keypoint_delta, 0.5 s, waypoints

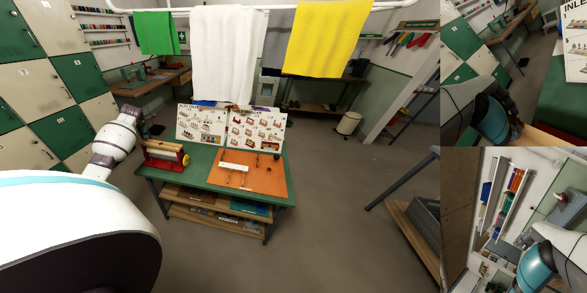R 648 339 -164, 24 -15 96, 97 -3 -25, 119, tips 21 -14 152, 30 130 154, 6 130 155. L -495 561 796, 0 100 0, 55 0 -84, 18, tips 22 -40 153, 30 -80 154, 5 -77 154. Base. Head 37 39. Camera 750, 0 63 78, 100 0 0

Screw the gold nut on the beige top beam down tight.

R500500500t500500500 L499500499483500512516500491t501477491i500517494m501508497 B500500500 E499500
